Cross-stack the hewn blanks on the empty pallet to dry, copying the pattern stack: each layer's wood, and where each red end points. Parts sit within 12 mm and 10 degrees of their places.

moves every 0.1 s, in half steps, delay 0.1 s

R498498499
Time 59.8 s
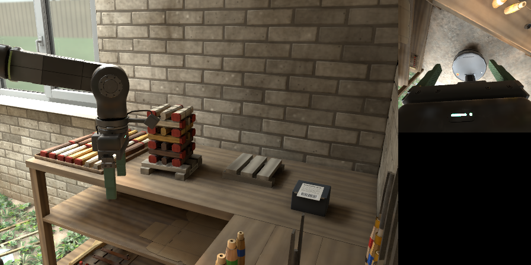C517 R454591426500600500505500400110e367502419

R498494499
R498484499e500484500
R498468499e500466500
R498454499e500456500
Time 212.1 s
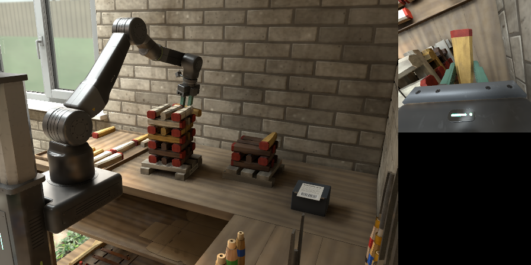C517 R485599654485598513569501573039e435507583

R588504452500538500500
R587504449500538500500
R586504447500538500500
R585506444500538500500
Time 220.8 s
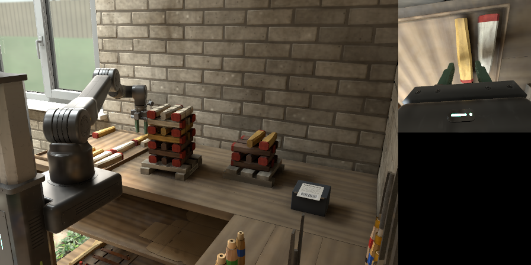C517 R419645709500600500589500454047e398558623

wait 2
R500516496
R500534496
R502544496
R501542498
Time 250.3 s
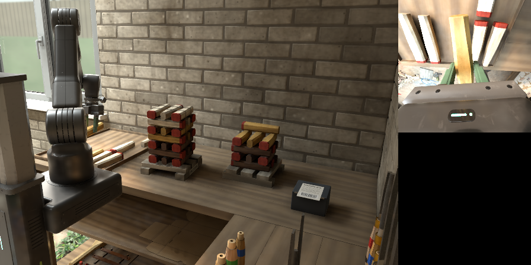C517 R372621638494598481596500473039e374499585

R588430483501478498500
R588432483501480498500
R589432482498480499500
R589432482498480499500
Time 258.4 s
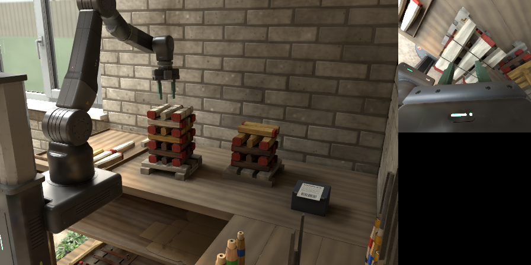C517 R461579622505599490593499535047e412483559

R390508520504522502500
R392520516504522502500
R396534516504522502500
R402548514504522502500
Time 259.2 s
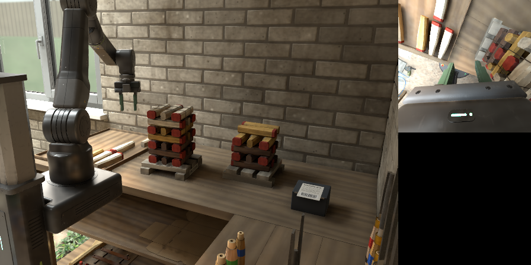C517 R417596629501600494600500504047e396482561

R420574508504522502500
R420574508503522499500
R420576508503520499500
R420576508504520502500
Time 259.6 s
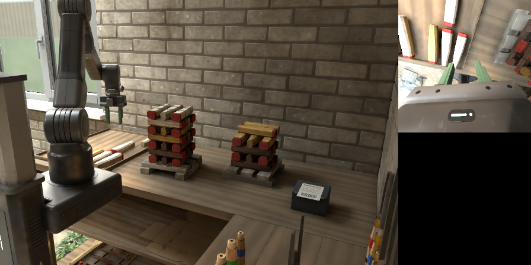C517 R399613631500600495599499487047e389486570

R422574509504522502500
R423576507504522500500
R421576506504520500500
R423574507503520499500
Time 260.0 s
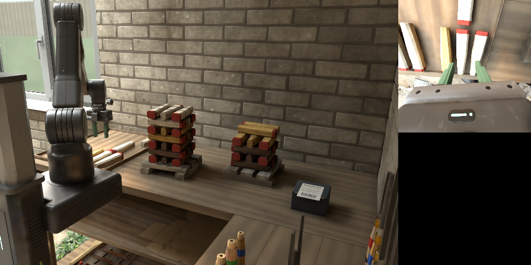C517 R382630633500600498596499471047e379494580

R429568508503520499500
R445552504504518502500
R463534502504512502500
R482516500502506501500
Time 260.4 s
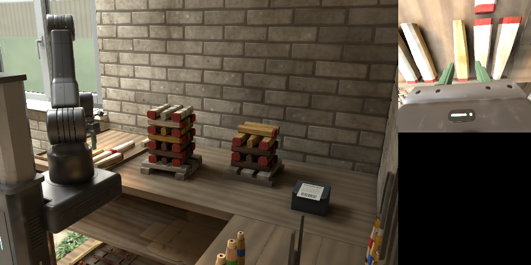C517 R368644635500600499591500458047e368504589

hold
R501498498
R501498498
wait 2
R504500497
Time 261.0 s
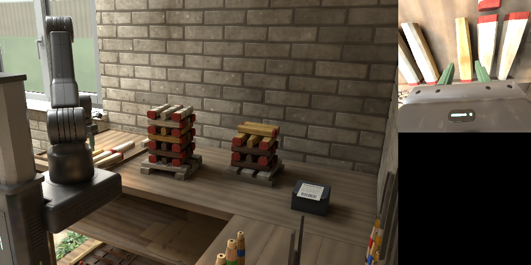C517 R366645635500600500590500456047e366506590

hold
hold
R502498496
hold
hold
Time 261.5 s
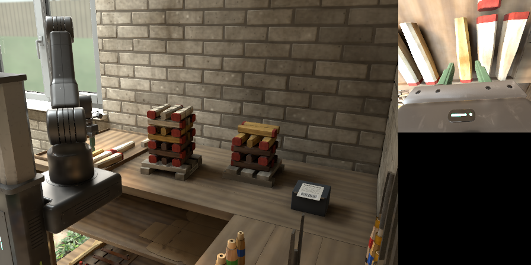C517 R367645635500600500590500456047e366506590

R501516498
R501534498
R501544498
R501542498
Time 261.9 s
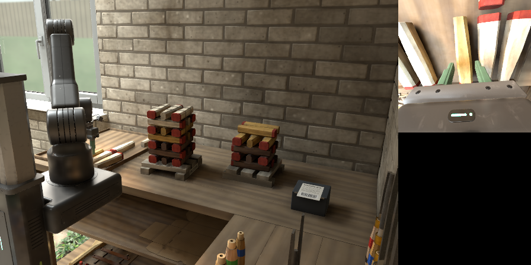C517 R367650635500600500590500456047e365508592

R501532498
R501518498
R501506498
hold
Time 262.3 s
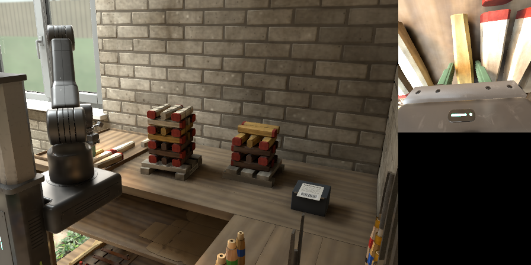C517 R367657635500600500590500457047e363513597

R502500496500500500479
hold
R499498497
hold
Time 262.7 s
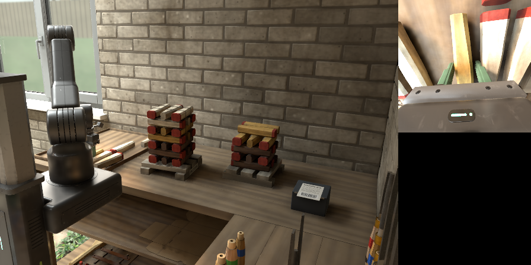C517 R367657635500600500590500456039e363514597

hold
hold
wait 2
R501478498
R502454496
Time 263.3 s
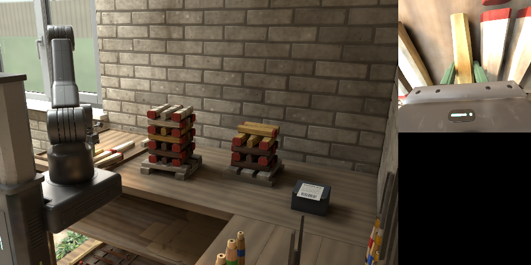C517 R367657635500600499590500456039e363514597

R505428494500504500500
R513414486500508500500
R531414468500514500500
R547426450500520500500
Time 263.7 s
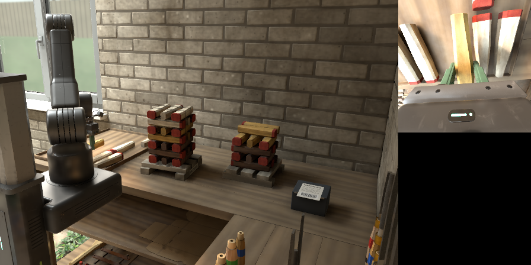C517 R370639632500600500587500451039e369500585

R560440438500522500500
R566452430500522500500
R569460427500522500500
R572462426501522498500
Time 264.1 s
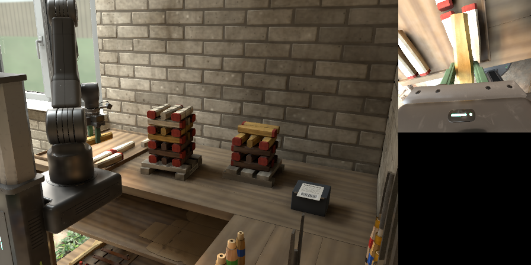C517 R382629619499600500579501439039e376491575

R572464426499522497500
R572466426498522499500
R574468427500520500500
R576468428500520500500
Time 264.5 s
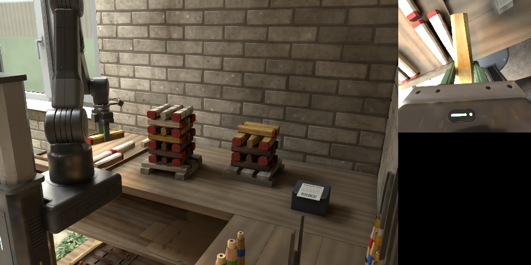C517 R398621603500600500568500426039e386482561

R577468429498522499500
R578468432498522499500
R584468439501522498500
R587468445501522498500
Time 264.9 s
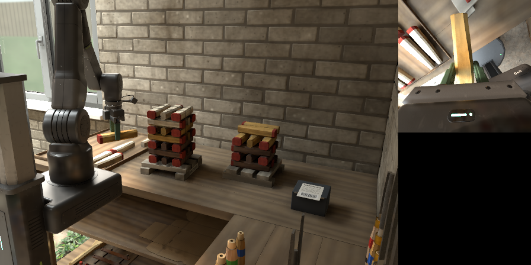C517 R415614588499600500555501416039e394477547

R592468454498522499500
R596470463498522499500
R600472469499522497500
R604472475499520497500
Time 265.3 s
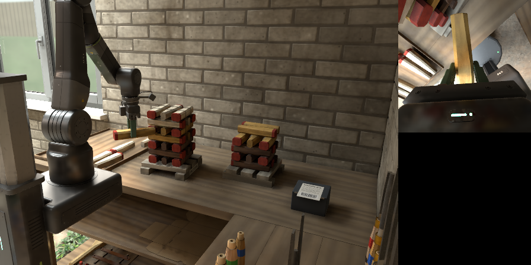C517 R435608579499600500540501408039e399475536

R605474481498520499500
R605478485498522499500
R608484493499522497500
R610488498499522497500
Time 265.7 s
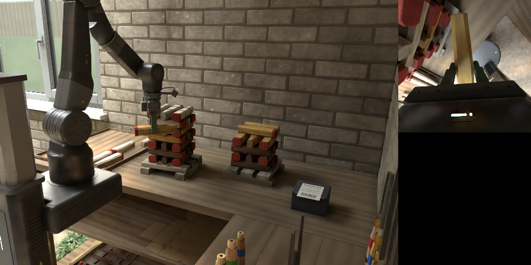C517 R457603574499600500524500403039e406476536

R610490503500522500500
R608494506500522500500
R608496511499522497500
R607496513499522497500
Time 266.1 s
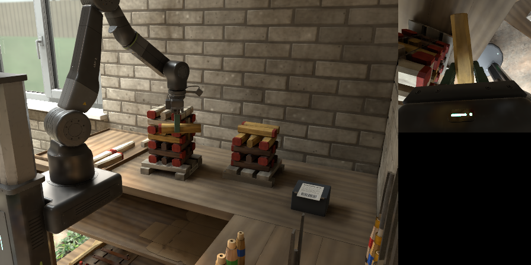C517 R481601575499600500507500400039e419479542

R606496516501520498500
R605496518501520498500
R603496522501522498500
R602498523500522500500
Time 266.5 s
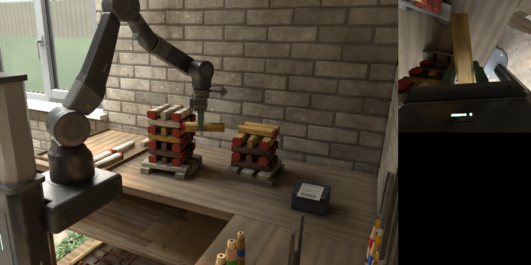C517 R505601579500600500491500400039e434486548

R601498525500522500500
R600496527501522498500
R599496529501522498500
R599496529501522498500
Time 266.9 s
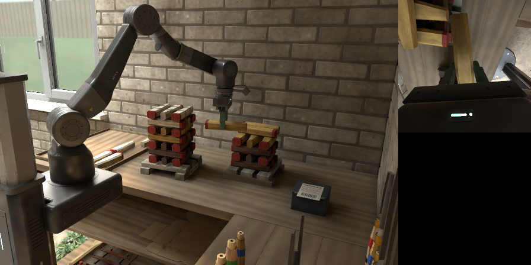C517 R528600585499600500474500403039e450497555

R598498528499522497500
R591496527501520498500
R572496522501516498500
R548496515501512498500
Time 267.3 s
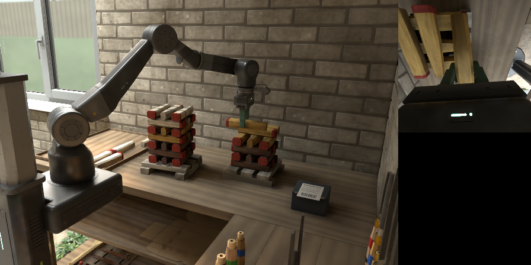C517 R549600591499600500459500409039e464512560

R523496507
hold
hold
hold
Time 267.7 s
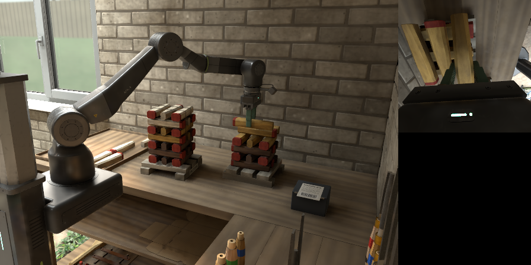C517 R554600593500600500456500410039e469519562

hold
hold
R497496501
R495496502
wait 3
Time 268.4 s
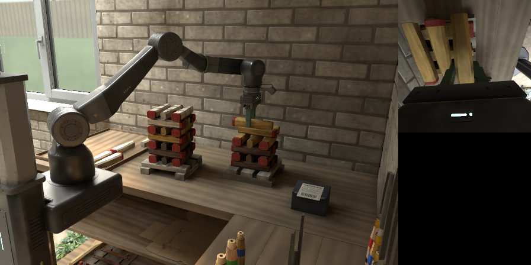C517 R553600593500600500456500410039e469519562

R496516498
R496534498
R498544499
R498542499
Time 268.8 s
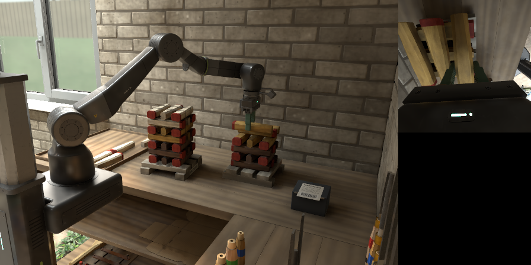C517 R553605593500600500456500410039e469520563

R496532498
R496518498500502500510
R496506500500502500508
hold
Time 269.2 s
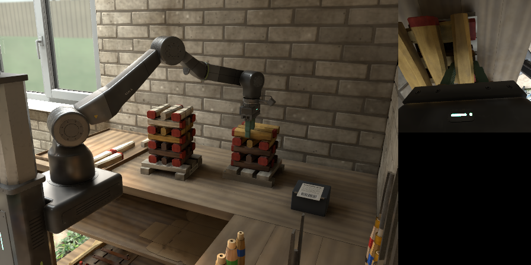C517 R553612593500600500455500410039e471522563

hold
hold
hold
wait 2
R498478499
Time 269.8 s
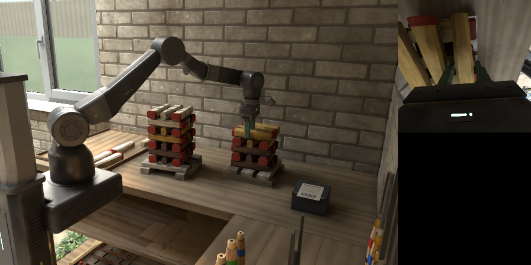C517 R553612593500600500455500411047e471523564

R496456498500498500500
R489436495499496497500
R477428493499492497500
R447438485499486497500
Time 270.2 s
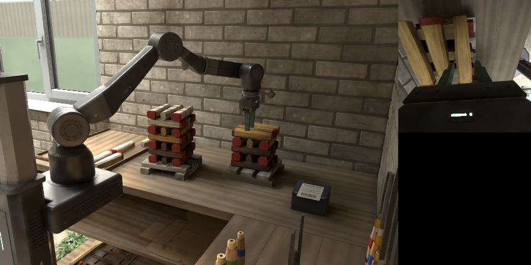C517 R552602593501600500457500410047e469519562

R423458475499482497500
R406476469497480496500
R400490468497480496500
R397500469497480496500
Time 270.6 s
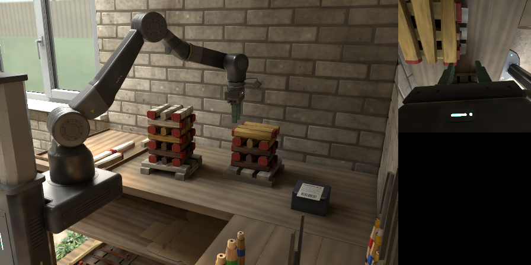C517 R535595587503600499470500405047e455503557

R396502471500480496500
R394504470500480496500
R395506468499480497500
R396508471499480497500
